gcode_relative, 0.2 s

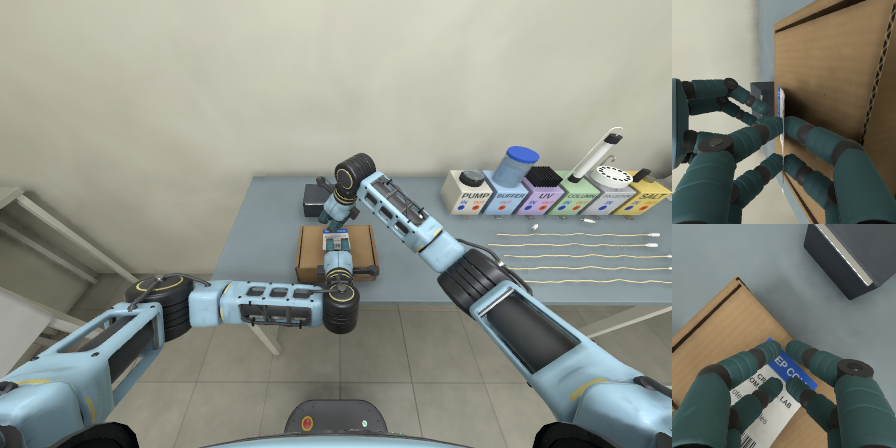R 581 10 123, 20 23 -95, 75 -66 0, 3, tips 19 -10 131, 19 9 131, -19 9 131, -19 -9 131. L 492 -3 119, 91 2 -42, -42 -2 -91, 0, tips 19 6 131, 19 -7 130, -19 -7 130, -19 6 130. Base. Head 0 48. Camera 133 1 616, 67 0 -74, 0 -100 0

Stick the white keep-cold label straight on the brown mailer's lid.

T1 G91 G1 X-0.3 Y0.5 Z-12.1 A0.0 B0.0 C0.0 S2.8
T2 G91 G1 X0.2 Y-0.3 Z-2.4
T2 M100 (thumb) 0.0 3.6 0.6
T2 M100 (index) 0.0 -6.4 2.1
T2 M100 (middle) 0.0 -6.4 2.2
T2 M100 (ring) 0.0 4.6 1.3
